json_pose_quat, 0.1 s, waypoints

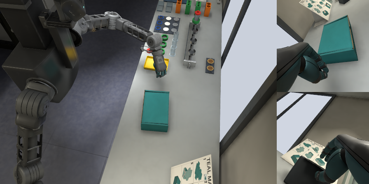R 402 -594 82, 77 44 -46, 40 23 89, 36, tips 15 21 124, 21 73 125, 4 73 125, -12 73 122. L 502 253 133, 0 0 -100, -53 85 0, 0, tips 15 -42 123, 22 -51 125, 4 -49 125, -13 -51 122. Base. Camera 556 -632 1178, -12 57 -81, 98 17 -2
{"right": {"position": [0.402, -0.594, 0.082], "rotation": [0.262, 0.429, 0.739, 0.448], "gripper": 0.036, "thumb": [0.015, 0.021, 0.124], "index": [0.021, 0.073, 0.125], "middle": [0.004, 0.073, 0.125], "ring": [-0.012, 0.073, 0.122]}, "left": {"position": [0.502, 0.253, 0.133], "rotation": [0.001, 0.277, -0.961, 0.000], "gripper": 0.000, "thumb": [0.015, -0.042, 0.123], "index": [0.022, -0.051, 0.125], "middle": [0.004, -0.049, 0.125], "ring": [-0.013, -0.051, 0.122]}, "base": [0.000, 0.000, 0.000]}

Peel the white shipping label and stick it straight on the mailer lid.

{"right": {"position": [0.408, -0.591, 0.081], "rotation": [0.262, 0.430, 0.739, 0.447], "gripper": 0.035, "index": [0.021, 0.072, 0.125], "middle": [0.004, 0.073, 0.126], "ring": [-0.012, 0.074, 0.122]}, "left": {"position": [0.503, 0.253, 0.133], "rotation": [0.002, 0.281, -0.960, 0.001], "gripper": 0.001, "thumb": [0.015, -0.044, 0.123], "index": [0.021, -0.049, 0.124], "middle": [0.004, -0.049, 0.124]}, "base": [0.000, -0.001, 0.000]}
